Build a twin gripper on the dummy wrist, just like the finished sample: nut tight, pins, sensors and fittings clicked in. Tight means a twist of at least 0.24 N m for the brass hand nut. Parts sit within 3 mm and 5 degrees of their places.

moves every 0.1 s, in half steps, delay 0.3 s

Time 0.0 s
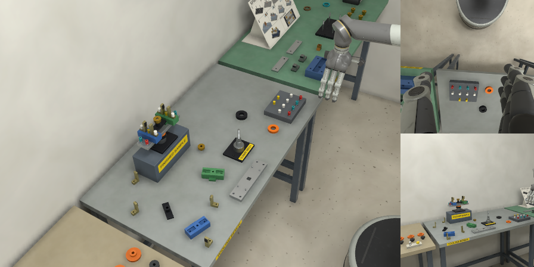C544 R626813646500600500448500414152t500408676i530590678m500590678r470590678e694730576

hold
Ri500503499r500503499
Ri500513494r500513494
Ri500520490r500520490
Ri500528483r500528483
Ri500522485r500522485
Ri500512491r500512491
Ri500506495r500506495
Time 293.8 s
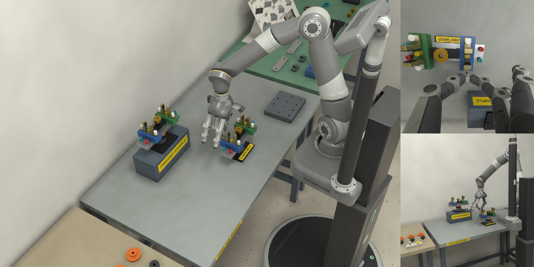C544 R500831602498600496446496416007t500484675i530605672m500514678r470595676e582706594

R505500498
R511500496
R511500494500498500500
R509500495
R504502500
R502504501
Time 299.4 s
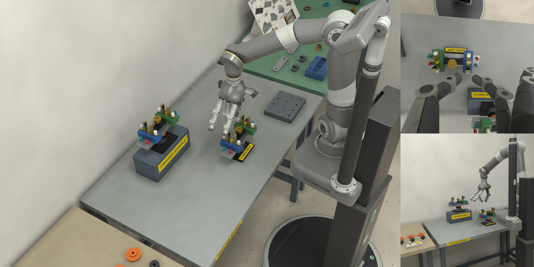C544 R512809597498600496447496415022t500476676i530621660m500521678r470624657e597697569

hold
hold
hold
hold
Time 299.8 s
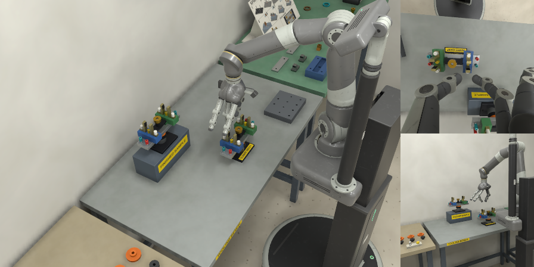C544 R512809597498600496447496415022t500476676i530621660m500521678r470624657e597697570

hold
hold
hold
hold
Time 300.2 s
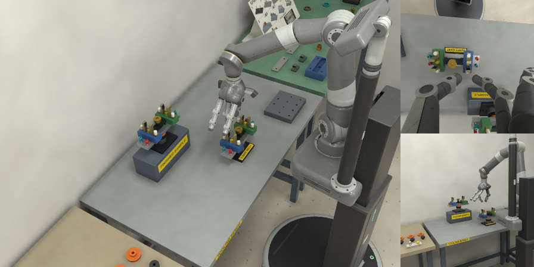C544 R512809597498600496447496415022t500476676i530621660m500521678r470624657e597697570

done
